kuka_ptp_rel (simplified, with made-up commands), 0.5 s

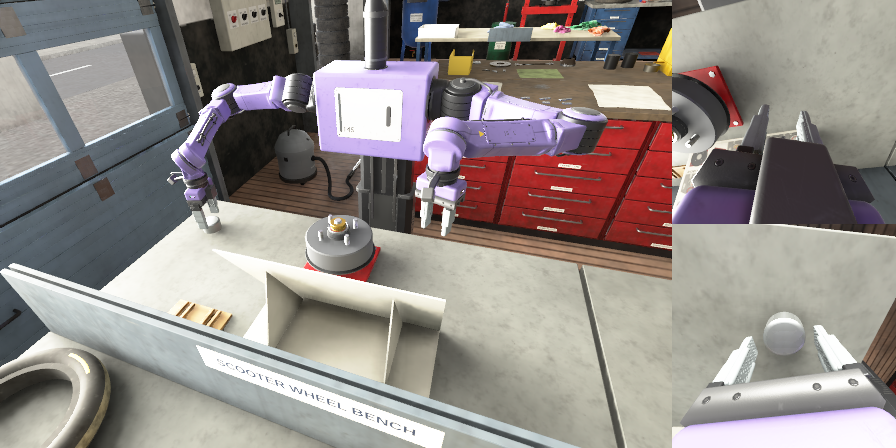R joints 130 99 36 113 -72 -95 -59, 386 -464 46, 0 0 -100, -96 -27 0, 80. L joints 79 71 106 128 -49 -120 -103, 400 250 173, 0 0 -100, 35 94 0, 42. Torso joints 823. Base. Camera 1088 305 672, -74 -33 -59, -37 93 -7

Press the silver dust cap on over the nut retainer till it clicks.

R: PTP_REL {A1 -0.55, A2 -1.36, A3 -1.73, A4 -0.91, A5 -1.00, A6 3.13, A7 -0.98}
